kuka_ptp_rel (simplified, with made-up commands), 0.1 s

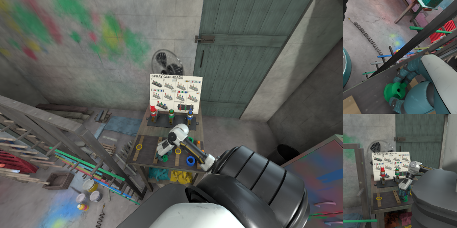R joints -9 24 113 57 -85 -61, 325 -229 832, 0 0 -100, 29 96 0, 23, tips 15 29 124, 24 67 125, 6 66 125, -9 40 59, -21 40 53. Torso joints 433. Base. Head -40 45. Camera 54 -56 1538, 54 -45 -71, -64 -77 0

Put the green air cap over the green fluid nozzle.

PTP_REL {A1 0.09, A2 0.88, A3 1.19, A4 0.72, A5 -0.41, A6 1.24}
GRIP(7.8)
